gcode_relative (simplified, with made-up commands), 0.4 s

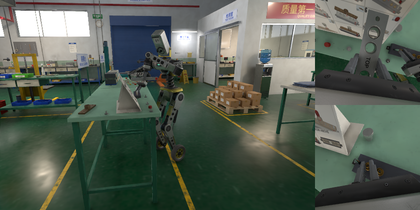R 423 16 65, 68 7 -73, 10 -99 0, 12. L 464 228 221, 23 -10 -97, -41 -91 0, 50. Base. Camera 1352 1662 424, -56 -78 -26, -81 59 -2

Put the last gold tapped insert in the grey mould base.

T1 G91 G1 X0.5 Y0.8 Z-3.3 A0.0 B0.0 C0.0 S0.2
T2 G91 G1 X0.0 Y0.0 Z0.0 A0.0 B0.0 C0.0 S38.0
